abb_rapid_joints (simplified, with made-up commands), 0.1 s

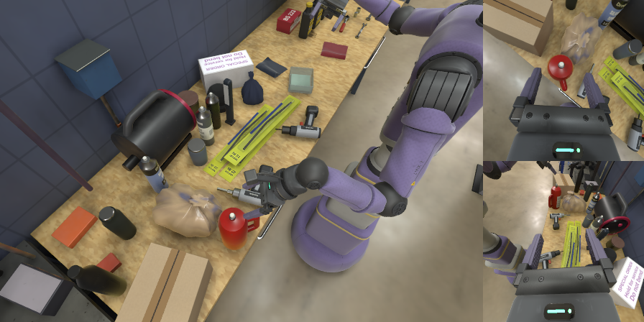R joints 50 39 -23 80 -60 89 -79, 387 -105 425, -6 96 -27, 96 14 26, 68. L joints -12 29 51 116 -150 78 7, 266 481 292, 57 43 -69, 60 -80 0, 68. Torso joints 499. Camera 119 706 880, 32 -44 -84, -81 -58 -1
T_ROB_R: MoveAbsJ [50.1,38.7,-23.3,80.3,-59.6,88.9,-79.1], v10, fine, tool0;
T_ROB_R: g_MoveTo 68.0;
T_ROB_L: MoveAbsJ [-12.3,29.4,50.7,116.0,-150.1,78.4,7.4], v10, fine, tool0;
T_ROB_L: g_MoveTo 67.9;
Set_torso [498.7];

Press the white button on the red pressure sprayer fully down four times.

T_ROB_R: MoveAbsJ [50.1,38.7,-23.3,80.3,-59.7,88.9,-79.2], v10, fine, tool0;
T_ROB_L: MoveAbsJ [-14.0,28.7,52.9,120.1,-148.8,81.2,8.1], v200, fine, tool0;
